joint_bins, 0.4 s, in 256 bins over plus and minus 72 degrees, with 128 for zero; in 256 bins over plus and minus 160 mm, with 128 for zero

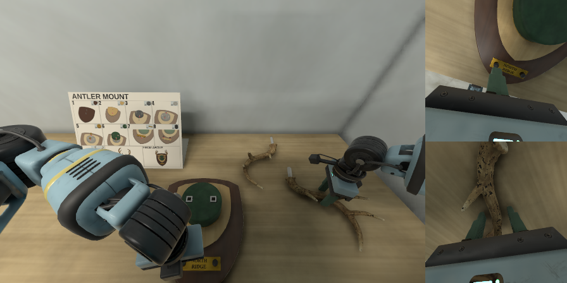R joints 126 67 -124 110 -91 69 -27, 437 -382 883, 0 0 -100, 93 -37 -1, 48. L joints 108 24 -96 141 82 -88 126, 253 74 936, 0 0 -100, 16 -99 0, 0. Torso joints 447. Base. Head 0 42. Camera 174 0 1367, 74 0 -67, 0 -100 0

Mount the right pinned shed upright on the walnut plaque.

126 128 128 127 127 126 128 111 128 128 128 128 128 128 128 0 128 128 128 128 128 128
